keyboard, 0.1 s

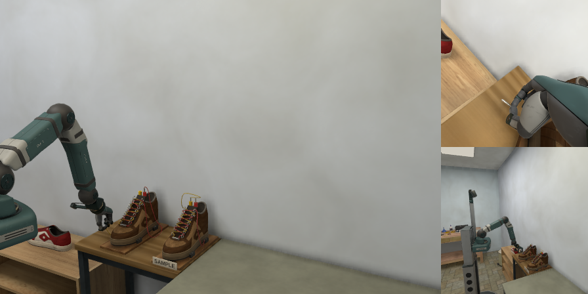R -496 848 1833, 1 100 1, 36 -1 93, 0, tips 18 39 106, 19 52 108, 7 44 64. Camera 876, 0 25 97, 100 0 0

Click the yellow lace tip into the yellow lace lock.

> d3 r28 w1 i2 q2 l4 thumb -1 -1 0 middle 1 0 -1
